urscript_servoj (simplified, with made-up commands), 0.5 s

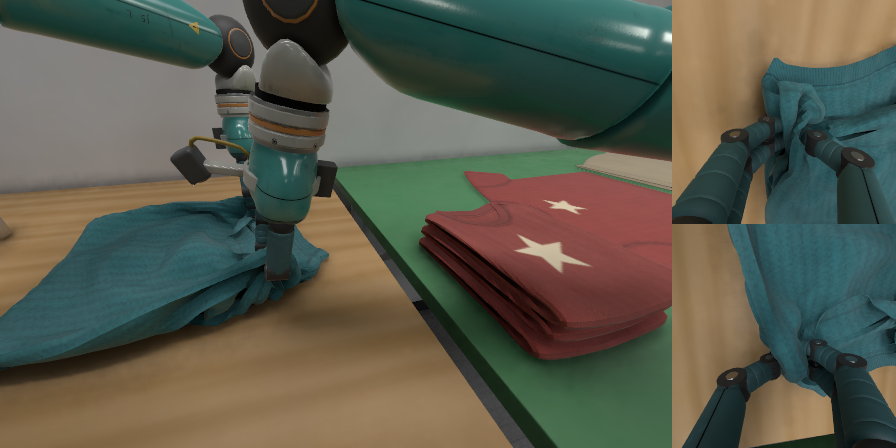R joints 75 24 -59 102 62 -90 70, 406 72 41, 6 22 -97, 96 25 11, 0, tips 0 0 143, 12 16 146, -12 16 146. L joints 92 38 -76 58 -88 84 -126, 586 146 36, -10 -3 -99, -96 -26 11, 2, tips 0 20 144, 12 1 144, -12 1 145. Torso joints 454. Base. Head 0 30. Camera 196 0 222, 87 0 -50, 0 -100 0
right: servoj([1.3132, 0.4123, -1.0266, 1.7772, 1.0898, -1.5726, 1.2146])
right: rq_move(255)
right: set_thumb([0.000, 0.000, 0.143])
right: set_index([0.012, 0.016, 0.146])
right: set_middle([-0.012, 0.016, 0.146])
left: servoj([1.5975, 0.6614, -1.3256, 1.0142, -1.5292, 1.4693, -2.2038])
left: rq_move(250)
left: set_thumb([0.000, 0.020, 0.144])
left: set_index([0.012, 0.001, 0.144])
left: set_middle([-0.012, 0.001, 0.145])
set_torso([0.454])
set_base([0.000, 0.000, 0.0000])
set_head([-0.0001, 0.5227])

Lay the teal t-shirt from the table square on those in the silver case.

right: servoj([1.3220, 0.4136, -1.0181, 1.7647, 1.0987, -1.5747, 1.2039])
right: set_thumb([0.000, 0.024, 0.126])
right: set_index([0.012, -0.006, 0.136])
right: set_middle([-0.012, -0.007, 0.135])
left: servoj([1.5967, 0.6605, -1.3260, 1.0137, -1.5294, 1.4678, -2.2041])
left: rq_move(254)
left: set_thumb([0.000, -0.008, 0.130])
left: set_index([0.012, 0.019, 0.133])
left: set_middle([-0.012, 0.022, 0.132])
